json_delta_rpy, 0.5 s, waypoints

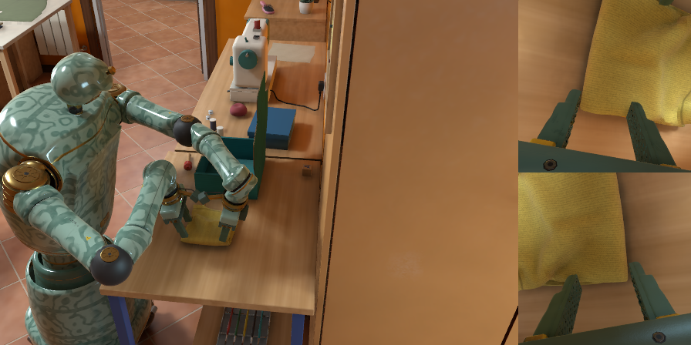R 458 -52 56, 20 17 -96, 14 -98 -14, 51. L 574 -45 57, -27 12 -96, -7 99 15, 49. Base. Camera 904 -1088 1026, -17 80 -58, 98 21 0

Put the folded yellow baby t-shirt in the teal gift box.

{"right": {"position": {"x": 5.0, "y": -1.8, "z": -29.7}, "rotation": {"roll": 0.7, "pitch": 0.4, "yaw": -3.1}}, "left": {"position": {"x": -2.6, "y": -3.2, "z": -30.6}, "rotation": {"roll": 0.0, "pitch": 0.1, "yaw": 0.7}}}
